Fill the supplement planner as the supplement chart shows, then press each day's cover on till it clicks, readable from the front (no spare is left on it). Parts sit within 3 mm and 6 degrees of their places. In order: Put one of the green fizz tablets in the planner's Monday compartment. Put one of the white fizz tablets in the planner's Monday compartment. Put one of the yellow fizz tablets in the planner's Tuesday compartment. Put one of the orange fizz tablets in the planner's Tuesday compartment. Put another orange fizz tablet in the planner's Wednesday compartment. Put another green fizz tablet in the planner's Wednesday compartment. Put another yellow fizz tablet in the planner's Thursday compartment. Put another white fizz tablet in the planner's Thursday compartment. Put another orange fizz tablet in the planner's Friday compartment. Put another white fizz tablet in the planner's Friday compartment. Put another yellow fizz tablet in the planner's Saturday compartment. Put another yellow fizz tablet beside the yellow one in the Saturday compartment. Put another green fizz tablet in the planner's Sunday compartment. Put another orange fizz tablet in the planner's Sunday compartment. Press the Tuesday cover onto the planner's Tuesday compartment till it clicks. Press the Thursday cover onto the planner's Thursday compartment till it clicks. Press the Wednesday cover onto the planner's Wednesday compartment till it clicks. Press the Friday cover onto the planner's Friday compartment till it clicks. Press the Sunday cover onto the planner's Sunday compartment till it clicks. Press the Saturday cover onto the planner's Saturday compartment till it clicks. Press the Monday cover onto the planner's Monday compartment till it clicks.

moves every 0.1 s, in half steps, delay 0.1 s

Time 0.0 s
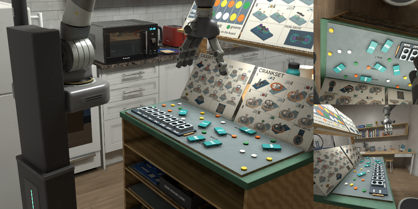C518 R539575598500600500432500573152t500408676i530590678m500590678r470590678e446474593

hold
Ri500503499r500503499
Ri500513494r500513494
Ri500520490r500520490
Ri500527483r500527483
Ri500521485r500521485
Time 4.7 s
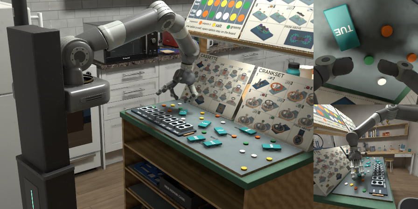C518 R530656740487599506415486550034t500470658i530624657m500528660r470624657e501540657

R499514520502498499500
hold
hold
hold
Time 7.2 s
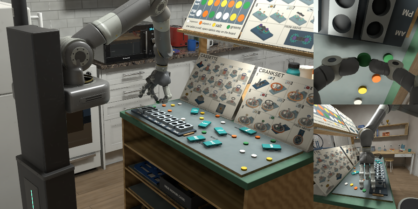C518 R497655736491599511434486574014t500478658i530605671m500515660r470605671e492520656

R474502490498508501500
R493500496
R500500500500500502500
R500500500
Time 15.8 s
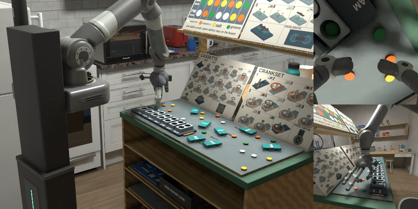C518 R504658746501599513511487598035t500470658i530624658m500528660r470624658e482520667

R578510560500510498500
R559516547500508498500
R538522532502506499500
R517514514
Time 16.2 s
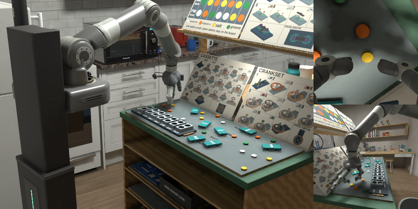C518 R519661758502599513519487597035t500470658i530625656m500528660r470625656e486535673

R505504503
hold
hold
R500514500t500505500m500495500
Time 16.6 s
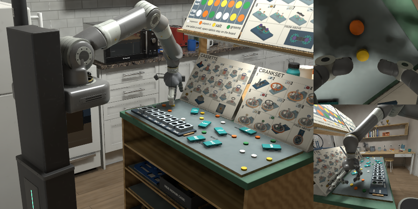C518 R521662759502599514519486597035t500470658i530625657m500528660r470625657e487539674

R500526500
R500526500t500505500m500495500
R500518500m500495500
Rt500503500m500495500
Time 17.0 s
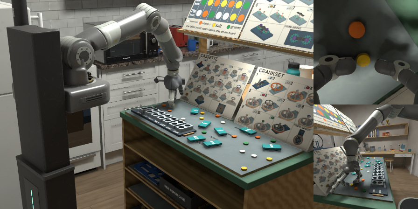C518 R521667759502599514519486597025t500474658i530625657m500523660r470625657e487541675

Rt500503500m500495500
Rt500504500m500495500
Rt500504500m500495500
R500500500t500504500m500495500
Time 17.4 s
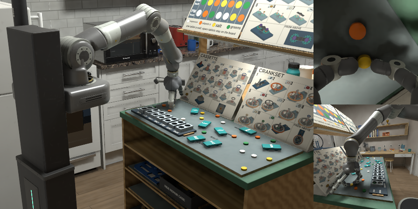C518 R521667759502599514519486597016t500478658i530625657m500516660r470625657e487542675

Rt500500499m500499499
R500498500t500501498i500497503m500496497r500497503
R499486498t500502498i500493506m500494497r500493506
R492470490i500493506m500495497r500493506
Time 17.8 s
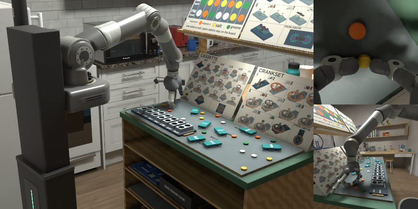C518 R521667759502599514519486597014t500478658i530624658m500515660r470624658e487542675

R476460463t500504499i500492506m500495498r500492506
R460458437t500504498i500492506r500492506
R445472413i500492506r500492506
R436490400i500492505r500492505
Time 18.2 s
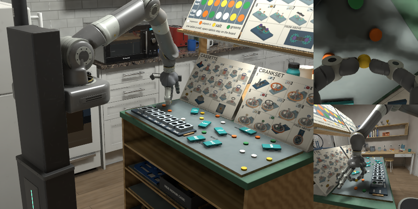C518 R514659749503599514519485597014t500478658i530614666m500515660r470614666e486529670

R432500397i500492505r500492505
R435500402
R450500424i500494503r500494503
R469502451
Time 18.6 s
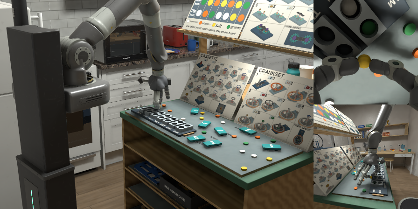C518 R500658727503599515519485597014t500478658i530605671m500515660r470605671e481512661

R485510478i500496502r500496502
R495514495
hold
R500502500
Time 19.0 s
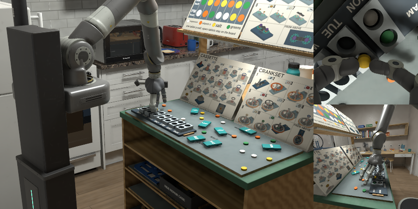C518 R497660723503599514519486597014t500478658i530600674m500515660r470600674e479509660

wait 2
Rt500502499m500496498
R502498500t500501499m500499499
Rt500499500m500501500
R500496500t500498500m500502500
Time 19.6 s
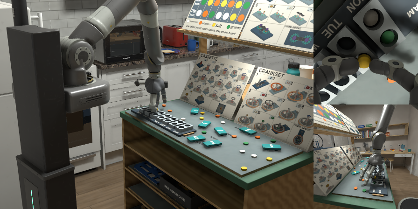C518 R497660723502599514519486597014t500478658i530600674m500515660r470600674e479509660

R502492500t500496500m500504500
R507490506t500490500i500511494m500512500r500511494
R526492521t500493500i500516490r500516490
R547496536i500516489r500516489
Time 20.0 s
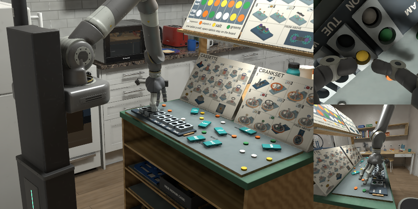C518 R497658723503599514519486597023t500474658i530603672m500520660r470603672e479509660

R565502546t500499500i500513490r500513490e536542503
R572510550i500509493r500509493
R558518541i500506495r500506495
R537522527
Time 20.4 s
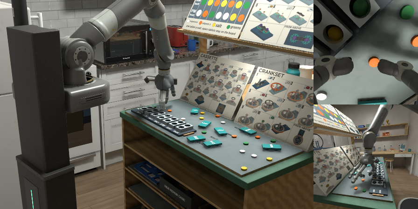C518 R511659733502599513519486597035t500470658i530621660m500528660r470621660e486517661

R515512514i500502498r500502498
hold
R500500500
hold
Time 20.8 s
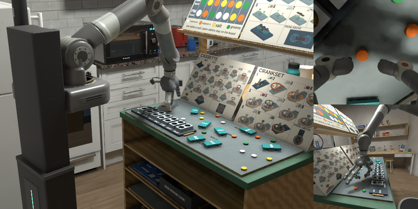C518 R515662737502599513519486597035t500470658i530624657m500528660r470624657e489523662

R500502500t500504500m500495500
R500514500t500505500
R500526500m500495500
R500526500t500503500m500495500
